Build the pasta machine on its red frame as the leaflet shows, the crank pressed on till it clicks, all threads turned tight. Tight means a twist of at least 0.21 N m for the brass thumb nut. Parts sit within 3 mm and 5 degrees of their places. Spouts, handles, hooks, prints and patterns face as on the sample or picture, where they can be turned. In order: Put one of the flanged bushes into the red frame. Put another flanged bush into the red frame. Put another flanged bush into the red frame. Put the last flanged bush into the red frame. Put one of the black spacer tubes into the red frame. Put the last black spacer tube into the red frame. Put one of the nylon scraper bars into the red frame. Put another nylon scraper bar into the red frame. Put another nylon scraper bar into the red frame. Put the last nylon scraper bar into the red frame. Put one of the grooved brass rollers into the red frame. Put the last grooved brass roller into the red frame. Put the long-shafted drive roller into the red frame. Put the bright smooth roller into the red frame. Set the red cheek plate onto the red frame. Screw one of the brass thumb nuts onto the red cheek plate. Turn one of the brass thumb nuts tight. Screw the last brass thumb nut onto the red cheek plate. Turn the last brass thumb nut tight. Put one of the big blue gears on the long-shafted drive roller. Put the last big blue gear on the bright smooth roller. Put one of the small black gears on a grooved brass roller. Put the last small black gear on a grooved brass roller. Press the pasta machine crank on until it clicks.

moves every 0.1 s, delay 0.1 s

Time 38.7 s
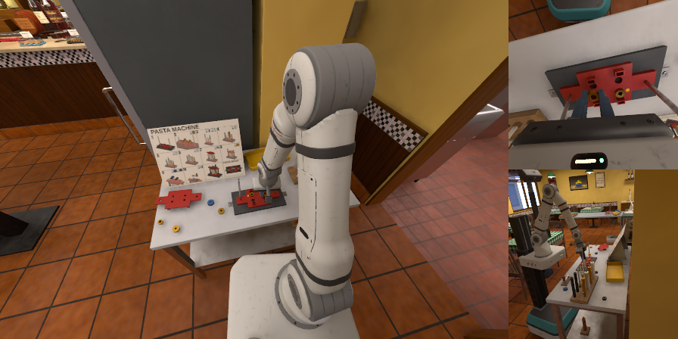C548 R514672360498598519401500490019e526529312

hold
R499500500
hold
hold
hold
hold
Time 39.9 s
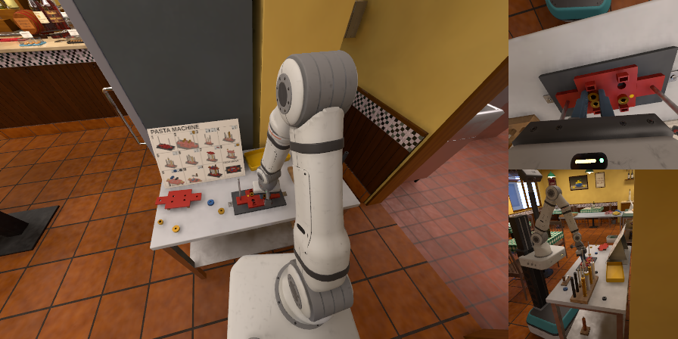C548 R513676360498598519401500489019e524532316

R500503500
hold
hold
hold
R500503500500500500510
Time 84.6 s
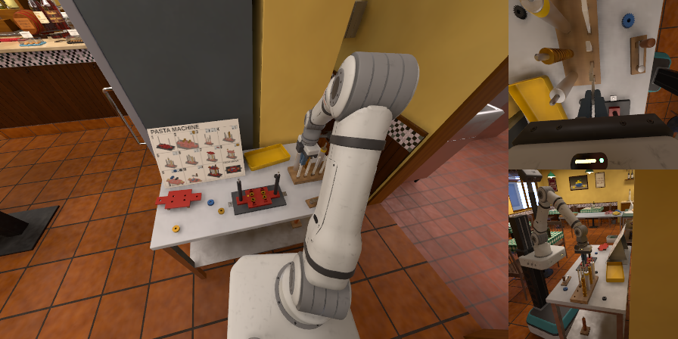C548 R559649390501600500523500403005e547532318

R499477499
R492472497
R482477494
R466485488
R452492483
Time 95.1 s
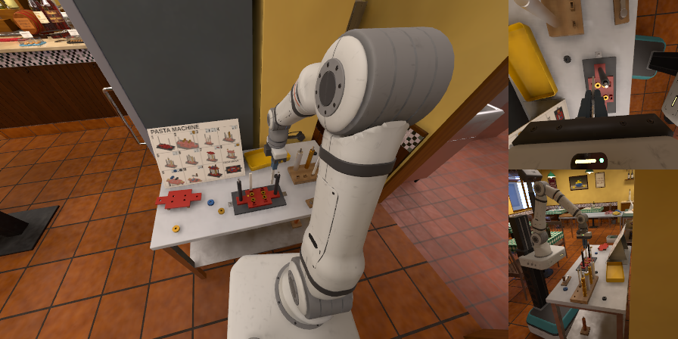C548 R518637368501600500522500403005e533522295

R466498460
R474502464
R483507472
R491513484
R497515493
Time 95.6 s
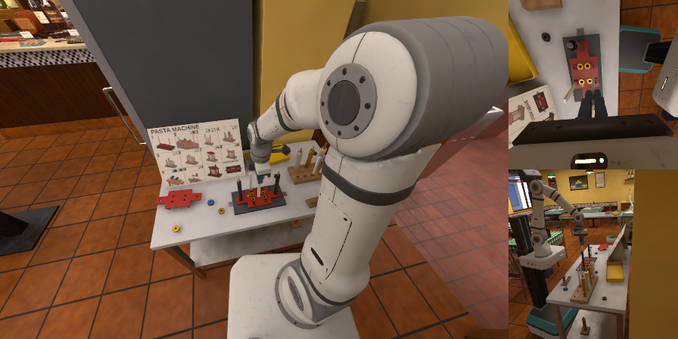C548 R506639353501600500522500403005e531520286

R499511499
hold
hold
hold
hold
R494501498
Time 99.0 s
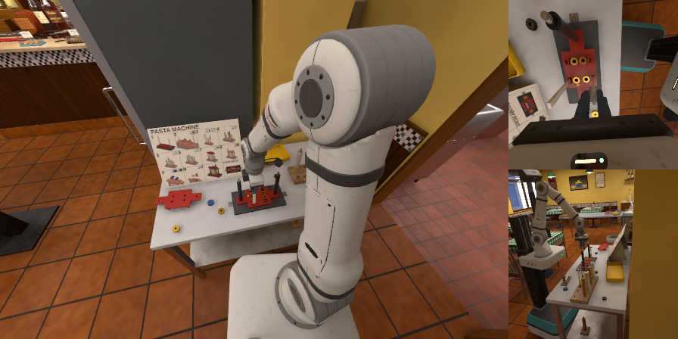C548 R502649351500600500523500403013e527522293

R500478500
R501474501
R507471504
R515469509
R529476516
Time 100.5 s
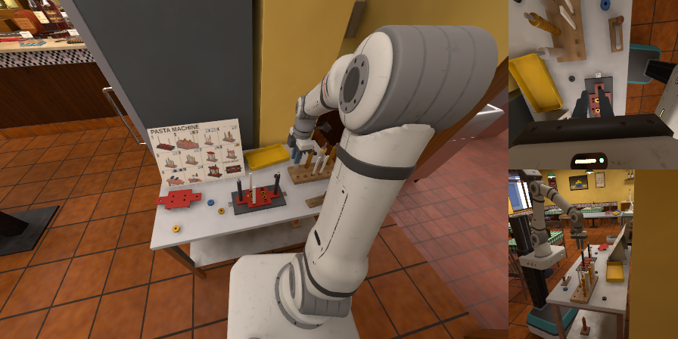C548 R547629377500600500522500403019e541522297

R549497528
R548497527
R546498525
R539501521
R530505517
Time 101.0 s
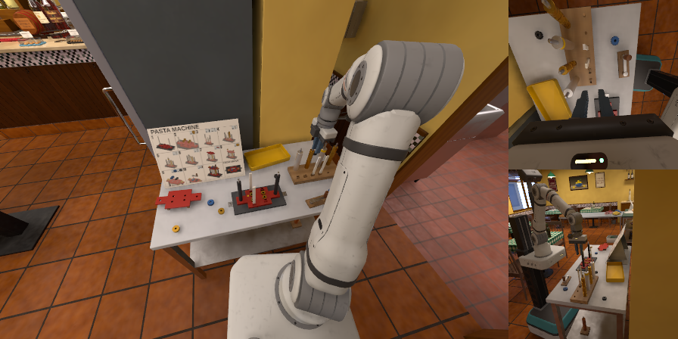C548 R573628392500600500522500403019e551529312

R517511510
R507514504
R501511500
hold
hold
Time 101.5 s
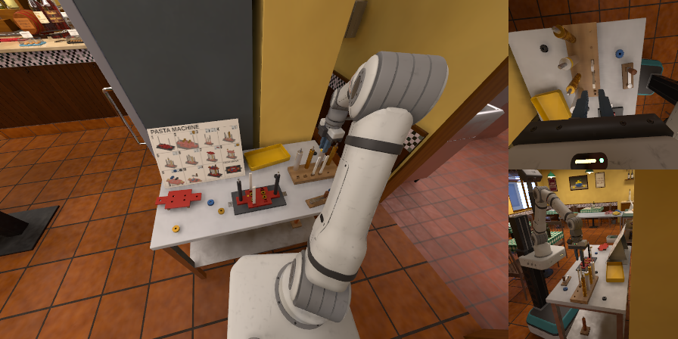C548 R579633395501600500522500403019e554532316

hold
hold
R500510500
R500521499
R500532499
R500534499500501500500
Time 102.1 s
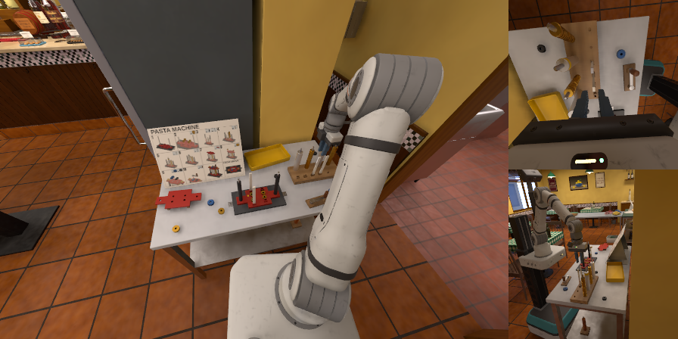C548 R579640395501600500522500403019e555534318

R500530500
R500521500
R500511500
hold
hold
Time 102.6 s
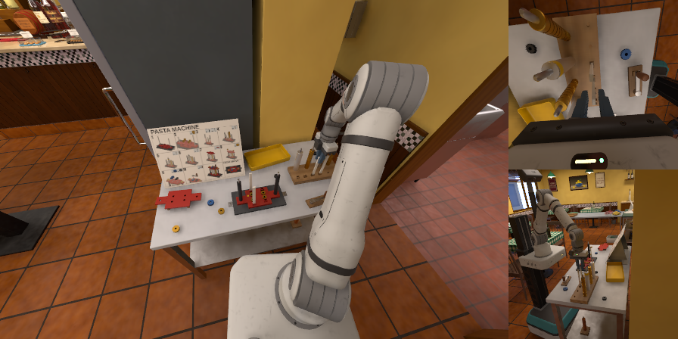C548 R579649395501600500522500402019e556537323

R500499500500500500481
hold
hold
hold
hold
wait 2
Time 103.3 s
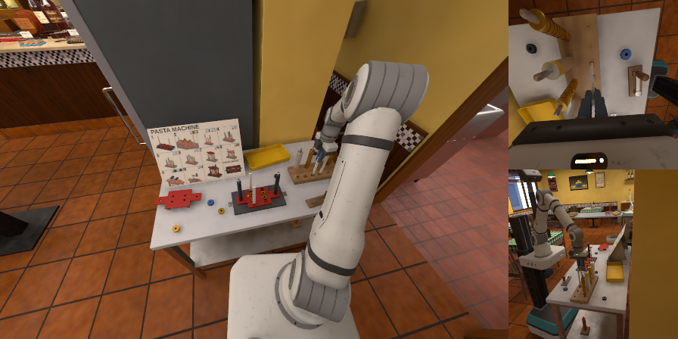C548 R579649395501600500522500402005e556537323

hold
R500489500
R499478499
R493473497
R484477494
R469485489
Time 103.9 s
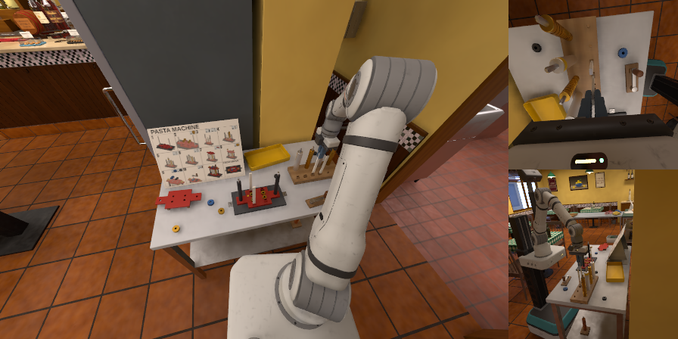C548 R578641394501600500522500402005e555534319

R456492485
R448496481
R446497481500499501500
R446497481
R445497481
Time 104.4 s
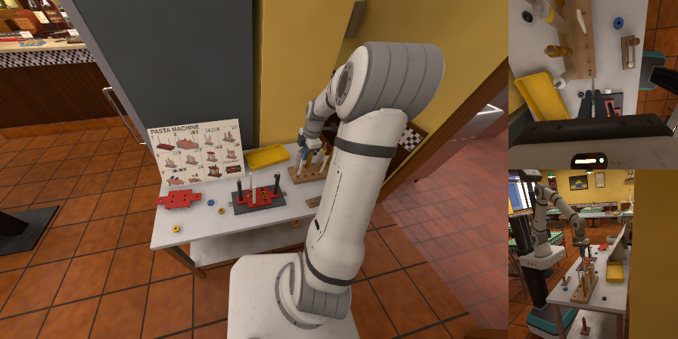C548 R555638386501600500522500403005e545528310

R445496481
R445496481
R446497481
R449498482
R457501485
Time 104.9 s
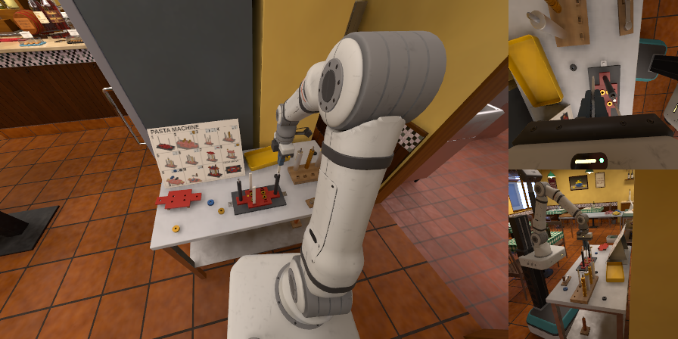C548 R527636376501600501522500403005e536524301

R468506489
R482513494
R493516498500500500500
R499511500
hold
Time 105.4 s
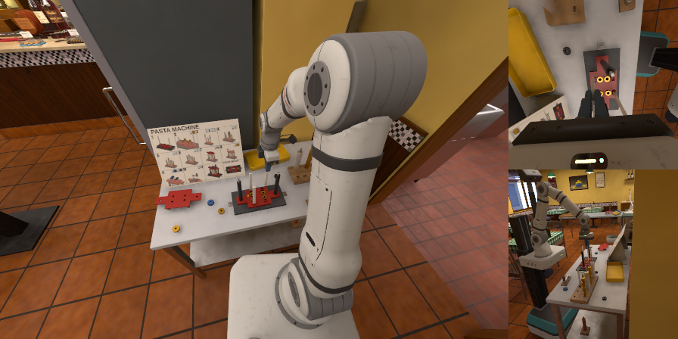C548 R516641372500600500523500403005e531524301

R500500499
hold
hold
hold
R495501498
R490503496
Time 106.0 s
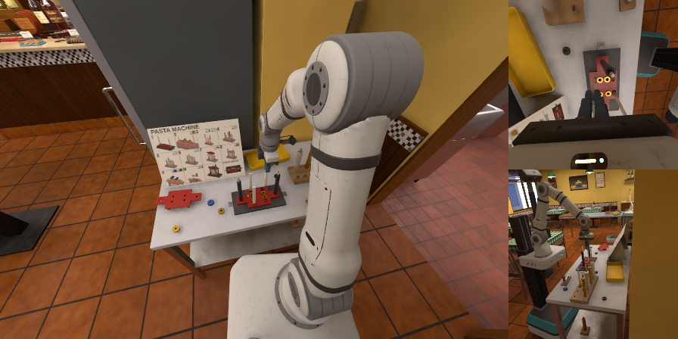C548 R516642372500600500523500403005e531524301

R489505496
R492505498
R496507499
R499508500
R500508500
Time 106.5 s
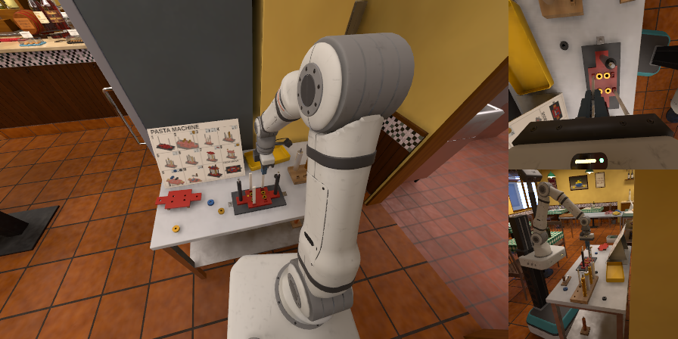C548 R512644371500600500523500403005e529525303

R500506500
R500505500
R500505500
hold
hold
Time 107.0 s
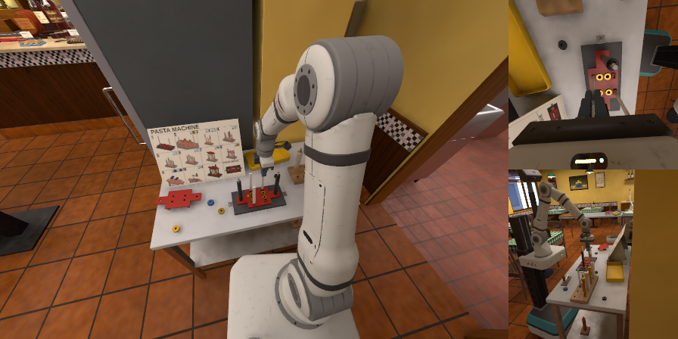C548 R512647371500600500523500403005e529526305

hold
R500504500
R500507500
R500506500
hold
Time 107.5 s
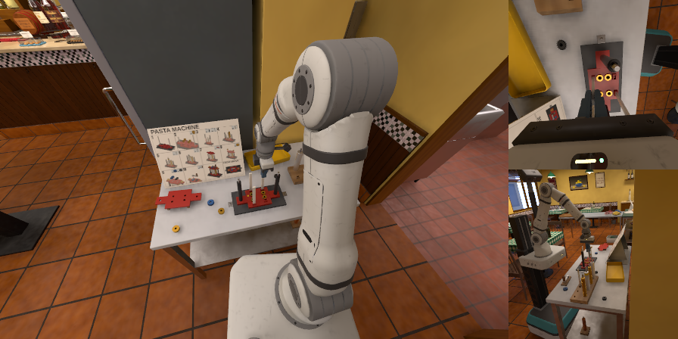C548 R512649371500600500523500403005e528526306

hold
R500501500
R500500501
hold
R500500500500500500510
R500500500500500500508
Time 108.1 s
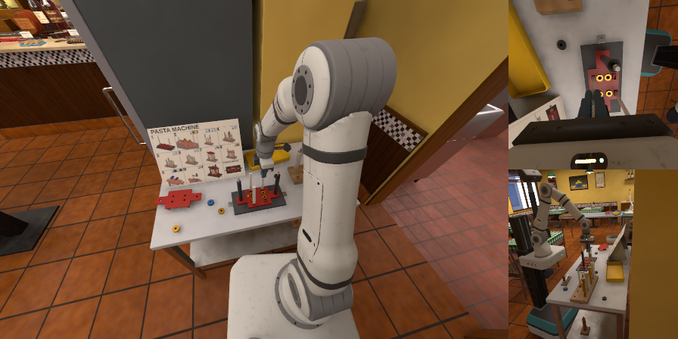C548 R512649371500600500523500403005e528526306

hold
hold
R500498500501500500509
R500491500
R500483500
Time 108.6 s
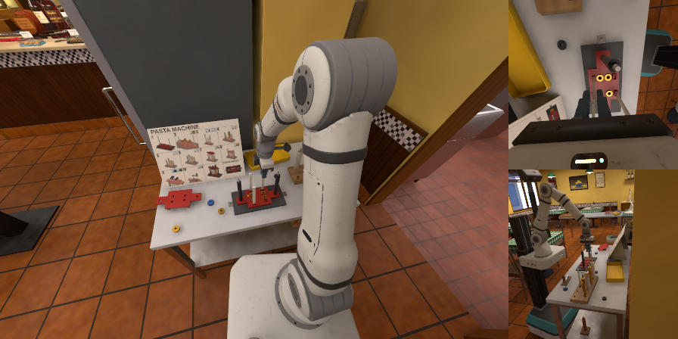C548 R512648371500600501523501403021e528526305

R500477500
R502475501500500500497
R512478504
R524482508
R539488512
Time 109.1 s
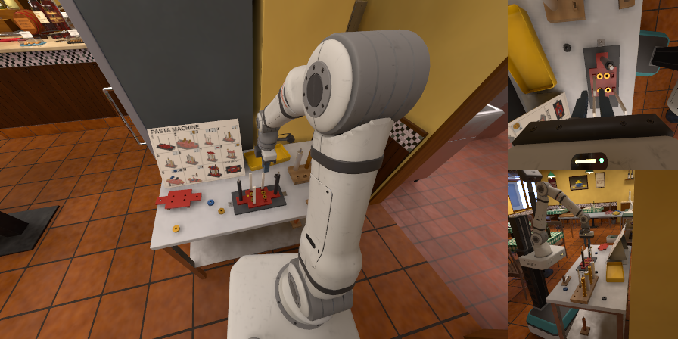C548 R515638372500600501523501403019e531523300

R549491516
R554493518
R555493518
R554493518
R554493518
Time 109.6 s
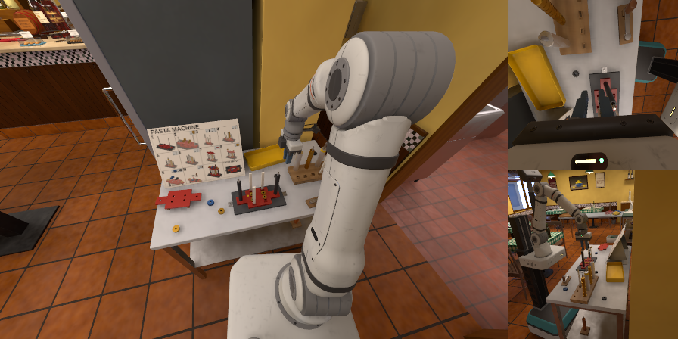C548 R539633380500600500523500403019e538524302

R554493518
R555493518
R555493518
R555493518
R553493517
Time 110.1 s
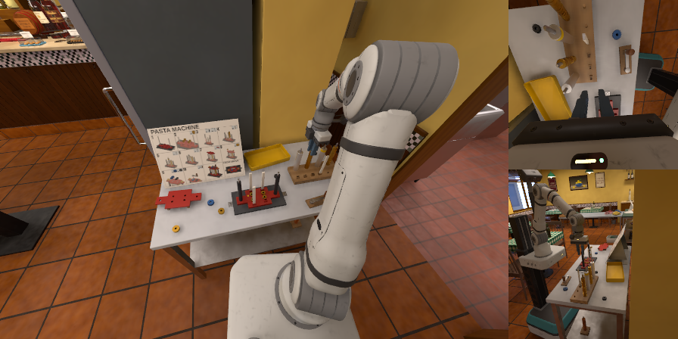C548 R567630390500600500523500403019e547527309

R551493517500501500500
R543497514
R534503511
R519510506
R508514503
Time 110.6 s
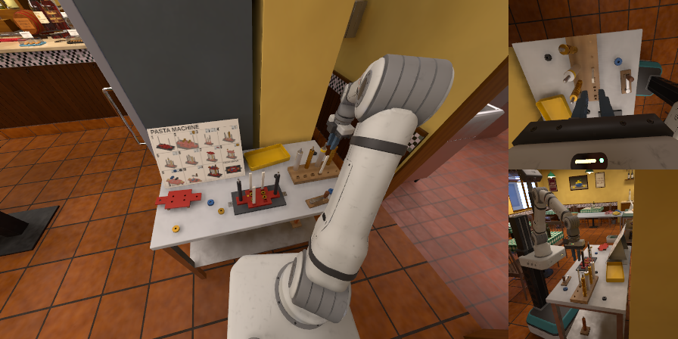C548 R589629397500600500522500402019e557533316

R501511501
R500504500
hold
hold
R500500500
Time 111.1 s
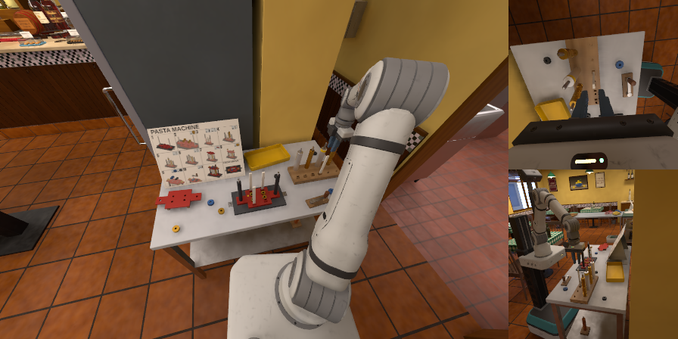C548 R590632397500600500522500402019e559535319

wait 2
R500509500
R500520500
R500532499500499500500
R500535500
R500530499
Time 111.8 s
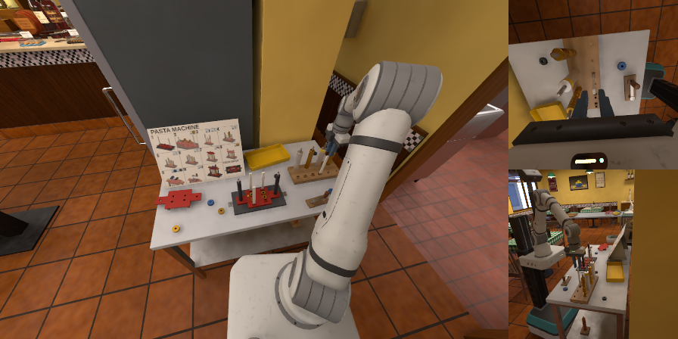C548 R590641397500600500523500403019e560537321

R500521500
R500511500
hold
hold
R500499500500500500481
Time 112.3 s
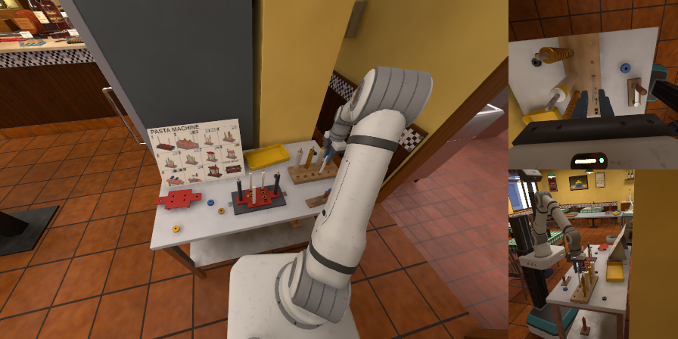C548 R590649397500600500523500403019e561540325

hold
hold
hold
hold
hold
hold
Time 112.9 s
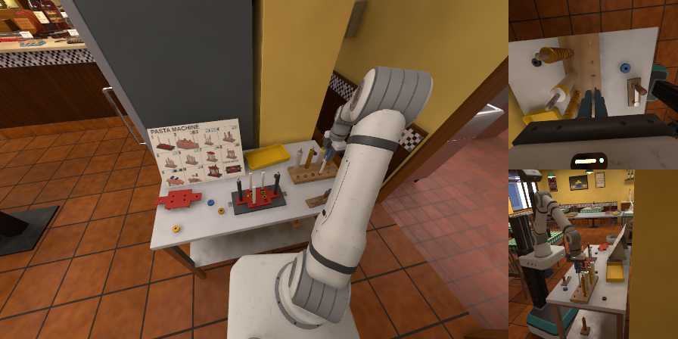C548 R590649397500600500523500403005e561539325

hold
R500489500
R499478499
R494473494
R487477488
R474485477
R464492468
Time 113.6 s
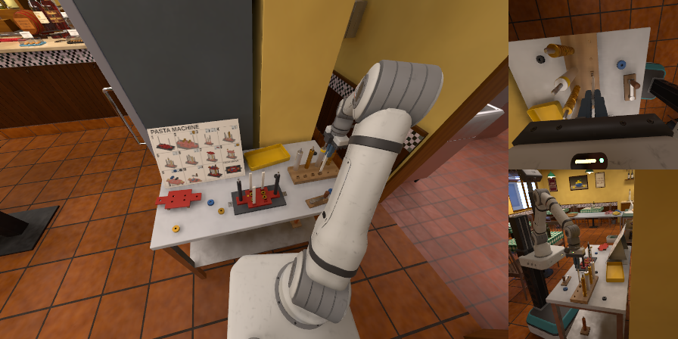C548 R587640395500600500522500403005e559535319

R456496462
R454497463
R452497465
R450497467
R449497469
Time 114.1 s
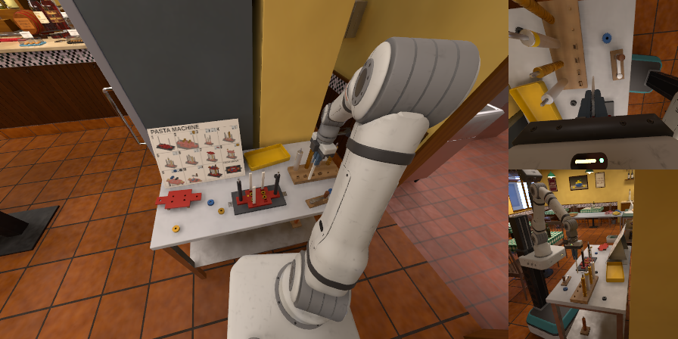C548 R566638378501600501523501403005e548525304

R448497472
R447497474
R446497476
R445497479
R447498482
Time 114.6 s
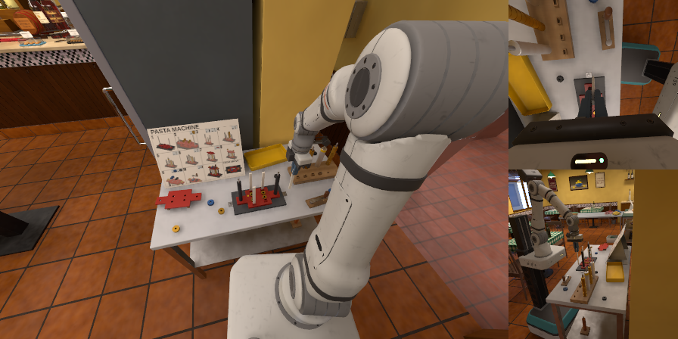C548 R540636364501600501523501403005e539520290

R455501486
R465506490
R480512495
R491516498
R498512500
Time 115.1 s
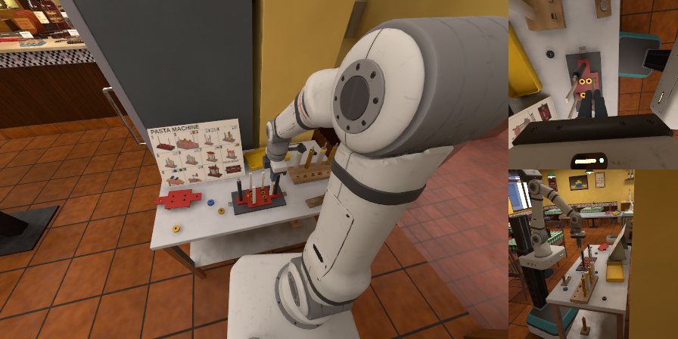C548 R520638357500600501523501403005e534520287

hold
hold
hold
hold
R494501499
R488503497
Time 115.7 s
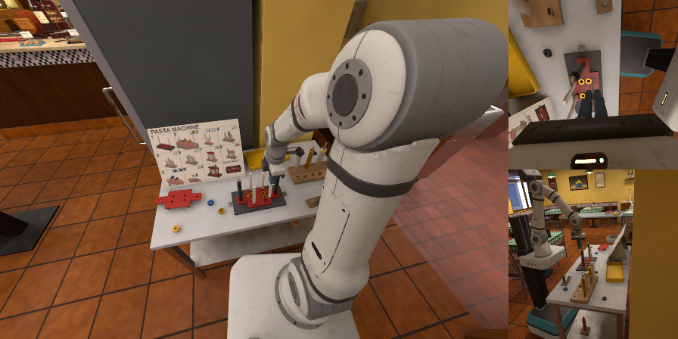C548 R519641357500600501523501403005e534520289

R488505496
R492506497
R497507499
R499508500
R500507501
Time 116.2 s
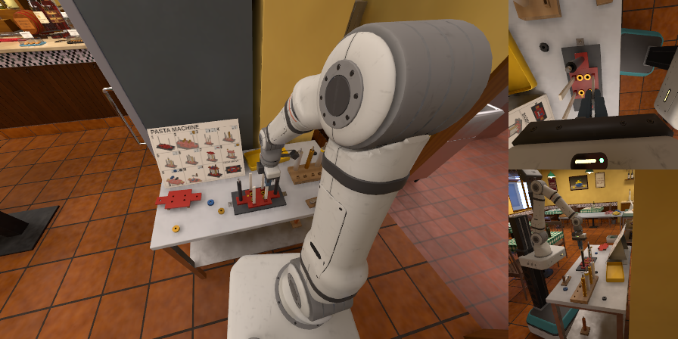C548 R515644355500600500523500403005e532521290

R500506500
R500505500
R500505500
R500503500
hold
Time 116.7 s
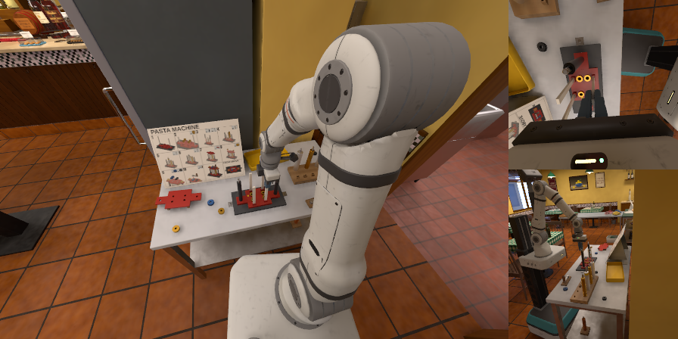C548 R515647355500600500523500403005e531521293

R500500500
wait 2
R500504500
R500507500
R500506500
hold
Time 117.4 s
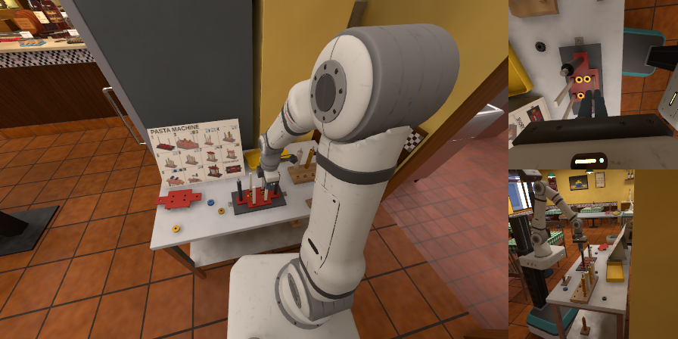C548 R515649355500600500523500403005e531522294

hold
hold
R500500500
hold
R500500500500500500510
R500500500500500500508
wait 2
R500498500500500500509
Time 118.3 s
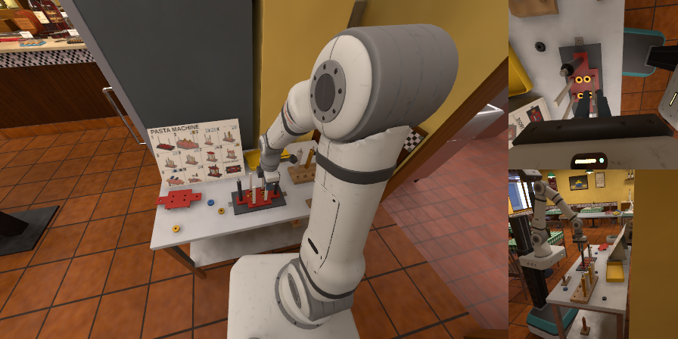C548 R515649355500600500523500403013e531522294

R500491500
R500482500500500500521
R500474500
R500471500
R500473500
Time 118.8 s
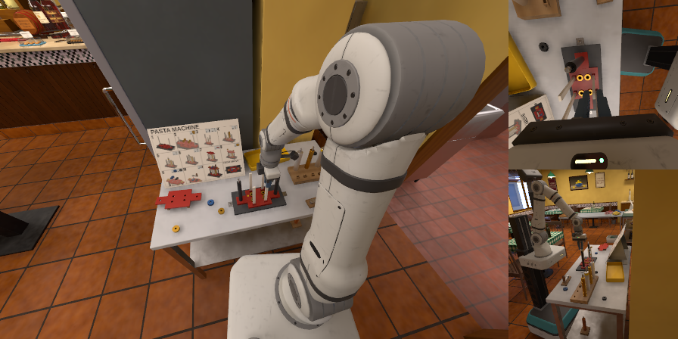C548 R515643355500600500523500403013e532520290

R500478500
R500487500
hold
hold
hold
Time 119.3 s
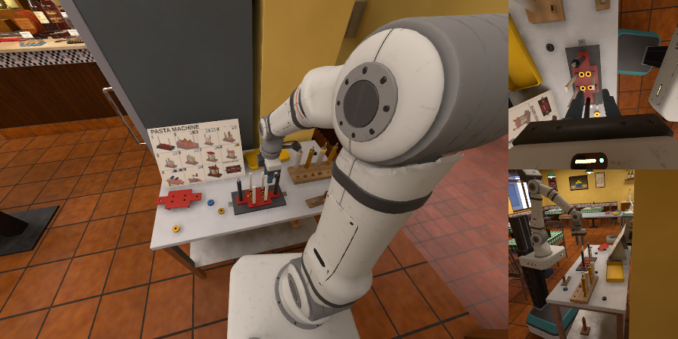C548 R515634355500600501523501403034e534519283

R500500500
hold
hold
R502492502500501500503
R505486504500503500500
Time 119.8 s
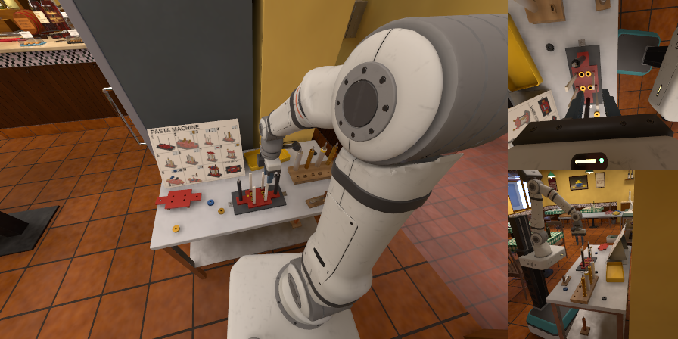C548 R515634355500600500523500403034e534519283

R511487510500508500500
R517494516500513500500
R522498521500517500500
R525499522500519500500
R526498522500520500500
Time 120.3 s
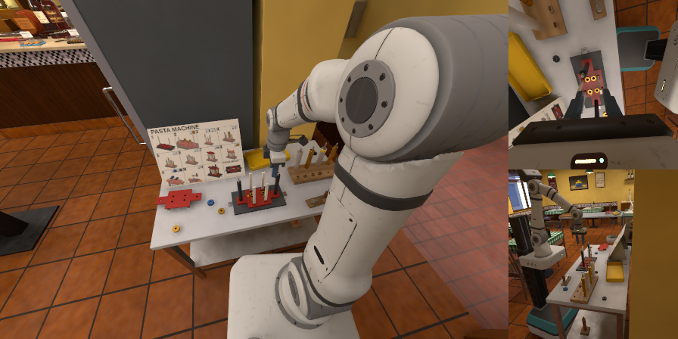C548 R523630362500600500503500400037e536519286

R526499523500520499500
R526499524500519499500
R526499523500519500500
R525498523500519500500
R525498523500520500500
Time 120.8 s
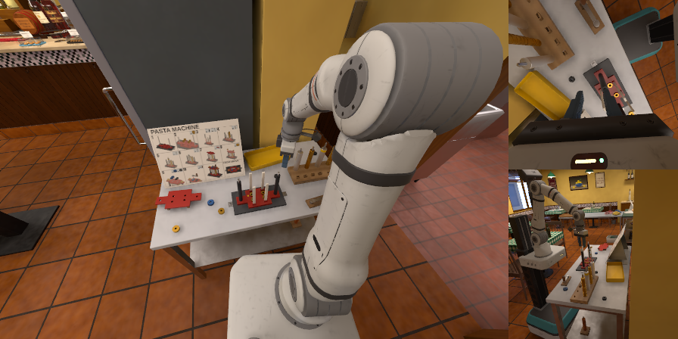C548 R535629373500600500472500404037e538521294

R525499523500520499500
R526499523500520499500
R526499523500519500500
R525498523500519500500
R526498523500519500500
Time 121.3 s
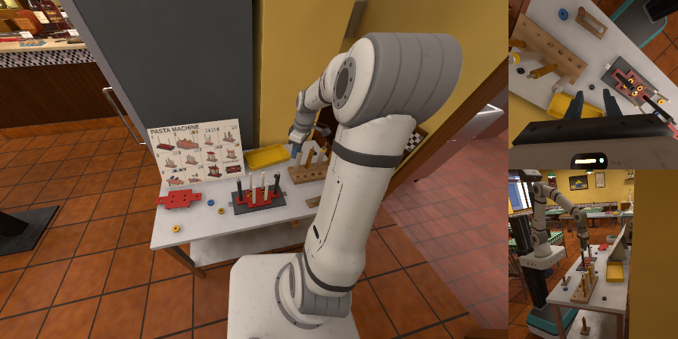C548 R549628386500600500439500421037e542526306

R526498523500519499500
R526499523500519500500
R525499523501520500500
R525499523501520500500
R525498522500519499500
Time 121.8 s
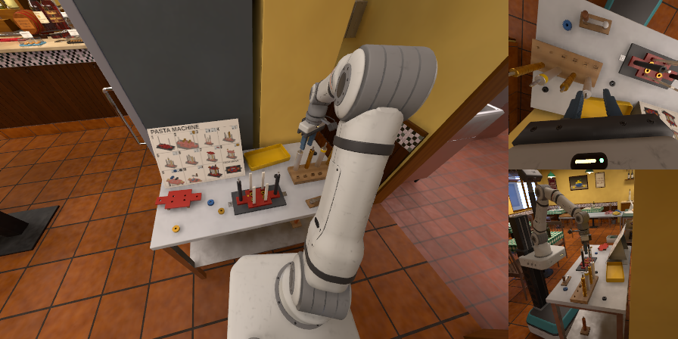C548 R560628397500600500418500443037e546530313

R525498522500518499500
R524499521500518500500
R520502517500515500500
R515506513500511500500
R508512508500506499500
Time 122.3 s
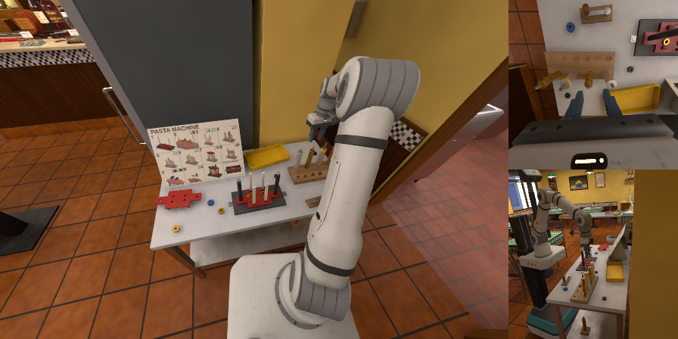C548 R573628408500600500404500474037e553537324

R503515503501503500500
R500512500
hold
hold
R500499500
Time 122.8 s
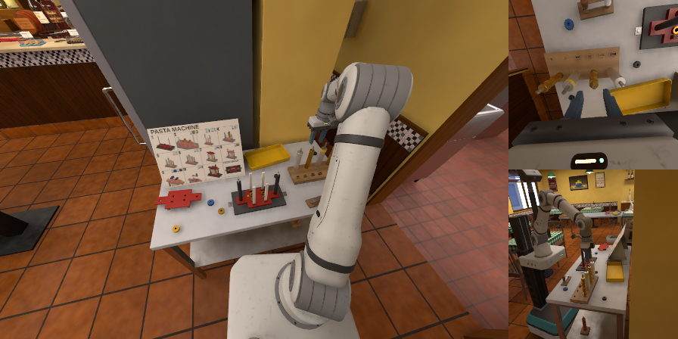C548 R574632409500600500403500478037e553538326

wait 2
R500511499
R499524499
R499538499
R499542500500500499500
R500536499
